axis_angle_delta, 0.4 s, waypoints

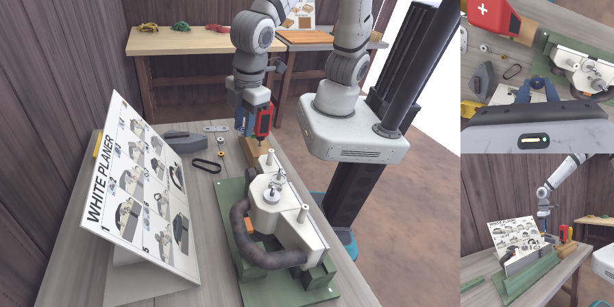R 411 325 192, 0 0 -100, -61 80 0, 29. Base. Camera 444 856 537, 0 -78 -63, -100 -3 4

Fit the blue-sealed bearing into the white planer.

position: -8.2 10.3 2.3; rotation: 0.67 0.74 0.06 0.4; gripper: 0.0
base: 0.0 0.0 0.0
